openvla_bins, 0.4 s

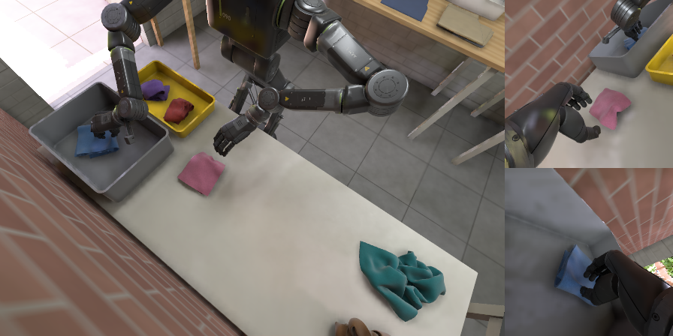R -562 -128 947, -36 25 90, -92 7 -39, 18, tips 15 30 124, 21 63 125, 4 63 125, -13 63 122, -28 65 109. L -89 -84 851, -28 51 81, 81 -32 49, 49, tips 15 -15 124, 21 -79 125, 4 -80 126, -13 -79 121, -27 -82 109. Base. Camera 892, 7 -42 -90

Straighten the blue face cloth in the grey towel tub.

130 128 128 129 135 127 79 128 124 127 128 133 127 128 133 127 128 131 128 128 133 128 128 128 128 128 128 128 132 128 128 128 128 128 128 128 128 128 128 128 128 128 128 128 128 128 128
